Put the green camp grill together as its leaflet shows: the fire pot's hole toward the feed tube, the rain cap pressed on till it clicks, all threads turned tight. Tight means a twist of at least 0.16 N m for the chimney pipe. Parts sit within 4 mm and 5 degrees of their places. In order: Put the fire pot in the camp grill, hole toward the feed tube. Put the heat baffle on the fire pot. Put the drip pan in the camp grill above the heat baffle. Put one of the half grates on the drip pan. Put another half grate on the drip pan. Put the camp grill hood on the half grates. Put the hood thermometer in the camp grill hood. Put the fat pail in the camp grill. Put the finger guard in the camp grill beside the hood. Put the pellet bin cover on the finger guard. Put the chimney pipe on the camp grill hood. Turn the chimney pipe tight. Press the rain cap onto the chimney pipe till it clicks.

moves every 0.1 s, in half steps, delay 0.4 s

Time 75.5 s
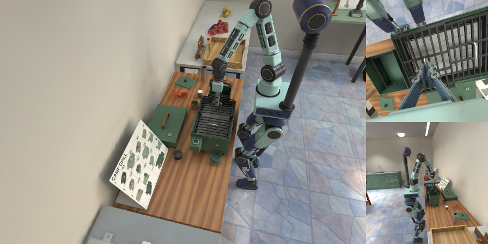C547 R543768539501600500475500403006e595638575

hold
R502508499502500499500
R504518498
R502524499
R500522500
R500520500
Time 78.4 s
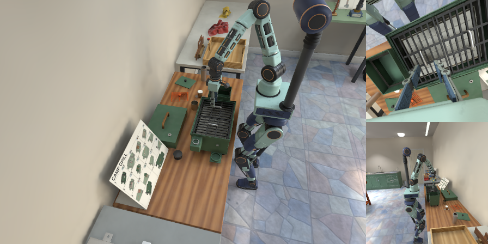C547 R534765539501600500454501411052e590639574

R402508502501546502500
R402510500501544502500
R403512497502544504500
R403516499502544504500e440552483
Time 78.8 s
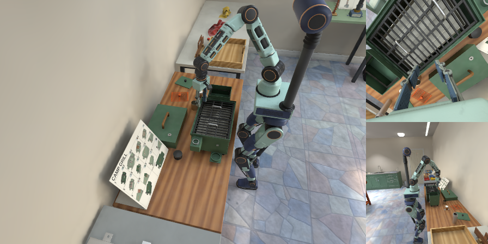C547 R512764539502600500426501433052e576647575

R402520500502544504500e437558482
R404526501502544504500e439562475
R405528498502544504500e441568469
R407534497502544504500
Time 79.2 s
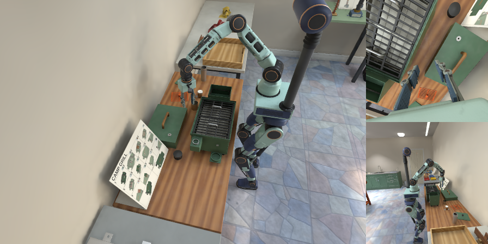C547 R491767538502600499408501461052e561659571

R412540499502542504500
R420550498502542504500
R434558499502538504500
R456556500502528504500
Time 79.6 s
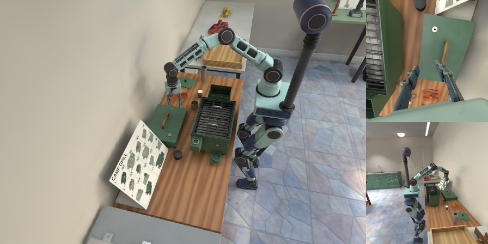C547 R470773538502600500400502494052e548674565

R476546500502518504500
R491524500
R497506499
R500500500
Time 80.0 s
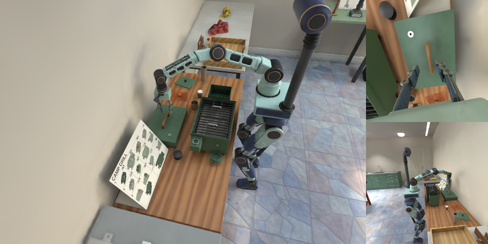C547 R456785538502600500402501521052e538693557

hold
hold
hold
hold
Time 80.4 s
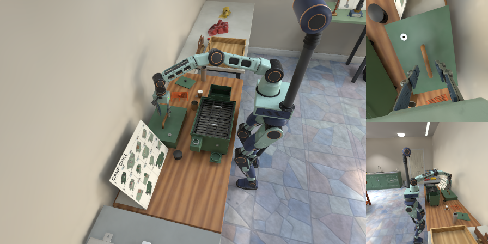C547 R455788538500600501403500525052e537695556

R501514502498502501500
R502530504
R501542502
R500544500
R500538500
R500528500
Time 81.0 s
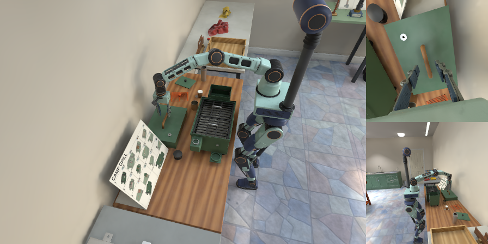C547 R455790538500600500403500525052e537696557

R500514500
hold
hold
hold
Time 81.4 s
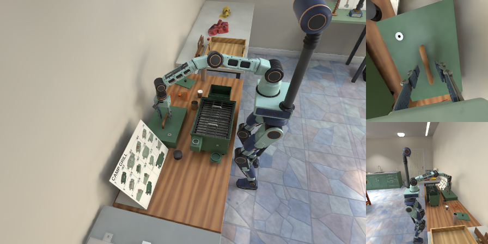C547 R455798538500600500403500526052e536700556

hold
R500500500500500500460
R500500500500500500460
R500500500500500500460
R500500500500500500460
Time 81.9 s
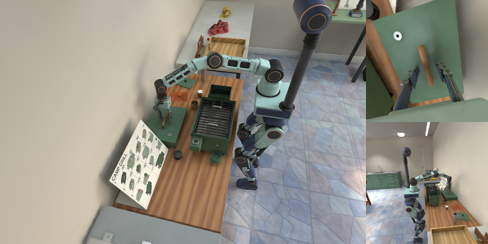C547 R455800538500600500403500526052e536700556

hold
hold
hold
hold
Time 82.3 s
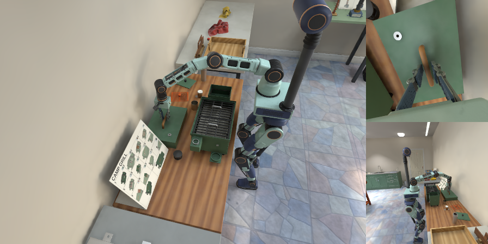C547 R455800538500600500403500526015e536700556

hold
hold
R498482501
R498462501
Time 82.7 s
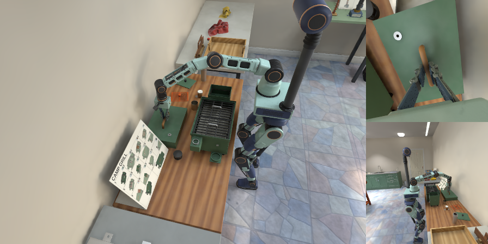C547 R455800538500600500403500526015e536700556

R497428503e508468508
R498404505e511456510
R509390505
R521386504500500500500
R535386500
R545396498
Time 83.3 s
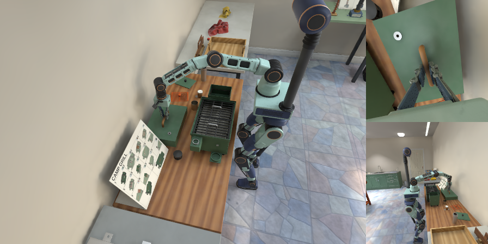C547 R455791539500600500403500525015e538695557

R556404497
R561408495
R568410492501500497500e556426513
R572414490
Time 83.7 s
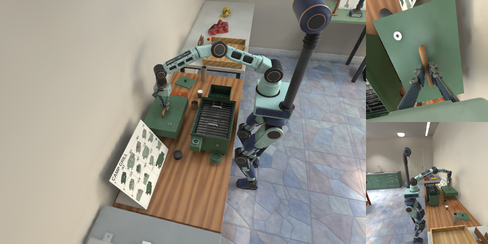C547 R460769539500600500403500525015e545677560

R578422488
R581426486
R585432484
R588438485
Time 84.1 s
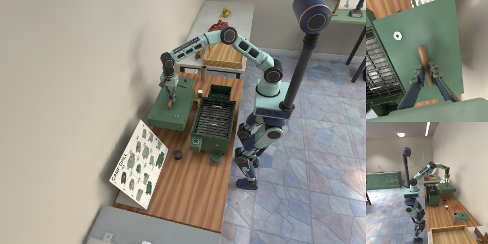C547 R474751538500600500403500525015e558660563

R591448484
R593460483e577454490
R576494484
R550528489
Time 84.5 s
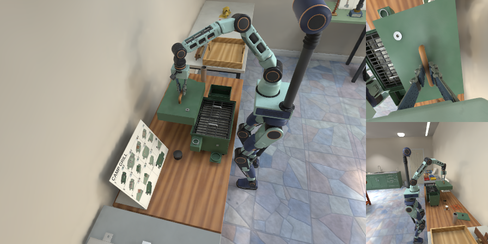C547 R492738535500600500403500525015e575645562

R522542495501500497500
R508536499
R503518501
hold
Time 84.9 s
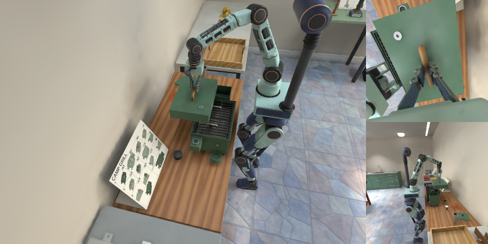C547 R510735532500600501403500525015e588638560

hold
hold
hold
hold
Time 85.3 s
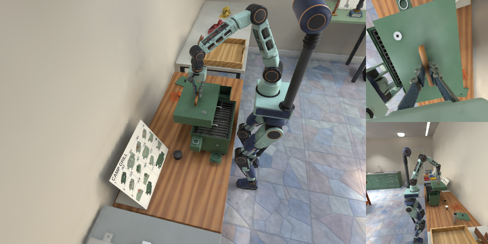C547 R511743531501600501403501525015e586638560

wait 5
R515492494
R531494486
R547494477499500503500
R552494475
R556494473
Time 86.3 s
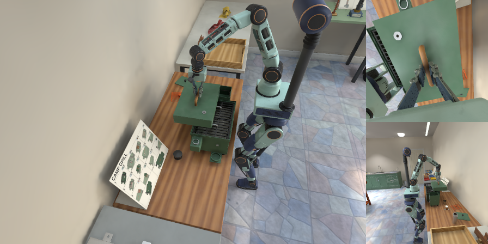C547 R512742531501600501403500525015e587638560

R555494471500498500500
R554496469499498503500
R554498474499500503500
R547506477
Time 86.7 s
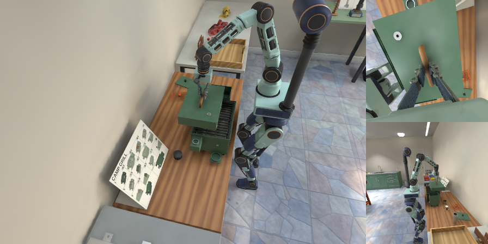C547 R522743527499600500403499526015e596634556

R538514481500500500500
R521522488
R508522499
R504514505
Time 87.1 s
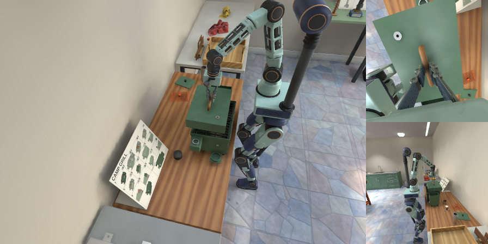C547 R533745521497600499403497525015e606631552

R507502506
R511498506
R509498505501500497500
R501500502502500495500
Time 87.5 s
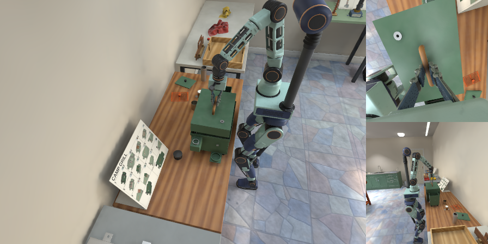C547 R537751519497600500403497525015e604632552

R496504500504498494500
R495502498504498494500
R494498496
R495500498
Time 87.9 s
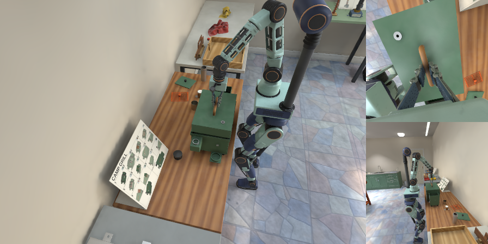C547 R539753519498600499403498525015e603632552

R499504498
hold
hold
hold
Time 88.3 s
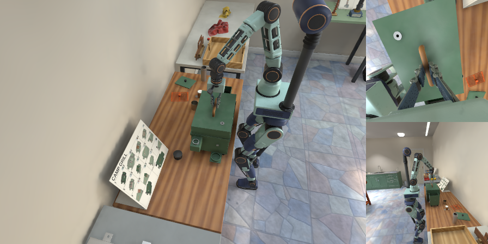C547 R537754519501600501403501525015e598634553

hold
hold
R501508502500500500517
hold
R500506500
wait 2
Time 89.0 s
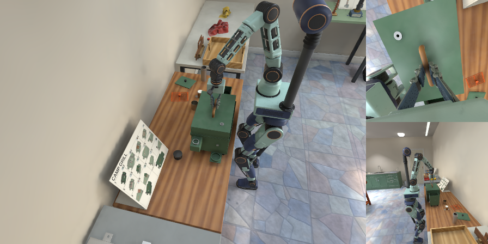C547 R537755519501600501403501525015e597634553

hold
hold
hold
R500476500
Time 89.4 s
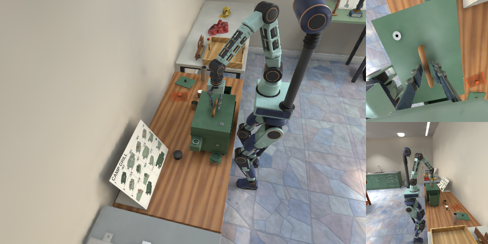C547 R537756519501600501403501525032e597634553

R500448504500500500536
R497422517
R492414536
R487438574
R482466604
R480494618
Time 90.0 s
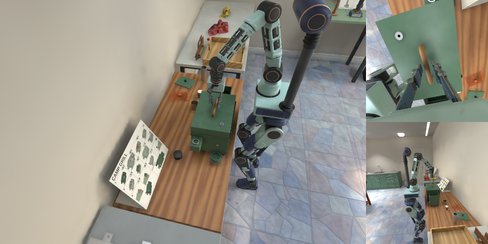C547 R537749520501600501403501525038e605632552

R478510623500500500500
R478524619
R478532619
R480540614e464512551
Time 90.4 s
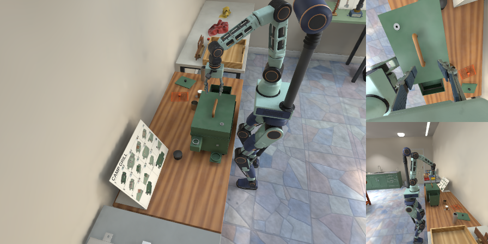C547 R534737537501600500403501525068e611631552

R480548614
R481554611
R481558607
R482564602501500502500
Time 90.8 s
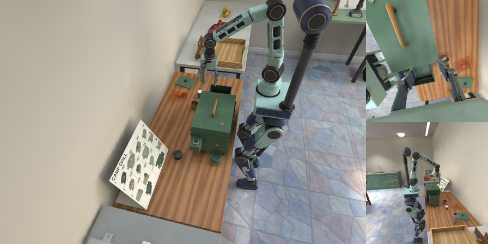C547 R529743563501600500403501525068e604632561

R485570599
R483580595
R483584586
R486594578e456554568
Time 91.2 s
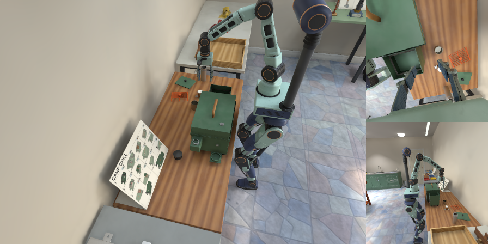C547 R524754587501600499403501525068e594638574

R489600568e456560563
R490602551e457560552
R491598535
R495580518
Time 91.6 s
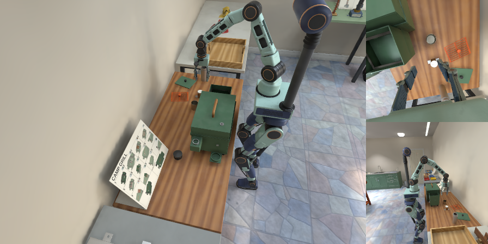C547 R521772608501600499403501525068e584649590

R496558506
R499530498
R500510500
hold
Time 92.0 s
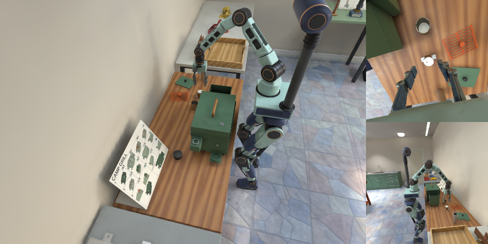C547 R519794618501600499403501525068e575662600

hold
hold
hold
hold
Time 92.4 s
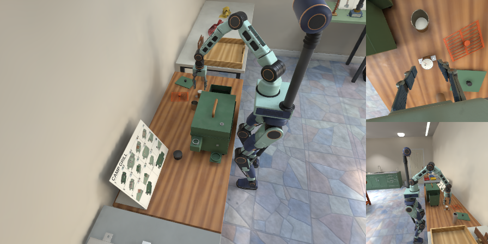C547 R519800619500600500403500525068e573664600

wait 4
R502512504
R503526507
R502536505
R501538502
R500532500
